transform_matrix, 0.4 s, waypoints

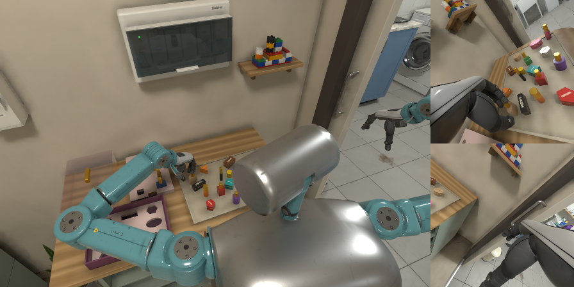R 398 -463 256, 0 0 -100, 100 0 0, 96, tips 15 -12 123, 21 106 124, 4 106 125. L 499 220 108, 2 -1 -100, -74 68 -2, 29, tips 15 -25 125, 24 -69 126, 7 -69 126. Base. Camera -146 208 826, 74 -12 -66, -19 -98 -3
right matrix: 0.000 1.000 0.001 0.398 1.000 0.000 -0.001 -0.463 -0.001 0.001 -1.000 0.256; gripper: 0.096; thumb: 0.015 -0.012 0.123; index: 0.021 0.106 0.124; middle: 0.004 0.106 0.125
left matrix: -0.675 -0.737 0.020 0.499 -0.738 0.675 -0.010 0.220 -0.007 -0.022 -1.000 0.108; gripper: 0.029; thumb: 0.015 -0.025 0.125; index: 0.024 -0.069 0.126; middle: 0.007 -0.069 0.126
base: 0.000 0.000 0.000

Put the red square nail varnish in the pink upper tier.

right matrix: 0.000 1.000 0.001 0.398 1.000 0.000 0.000 -0.463 0.000 0.001 -1.000 0.255
left matrix: -0.664 -0.747 0.005 0.458 -0.747 0.664 -0.003 0.100 -0.001 -0.005 -1.000 0.095
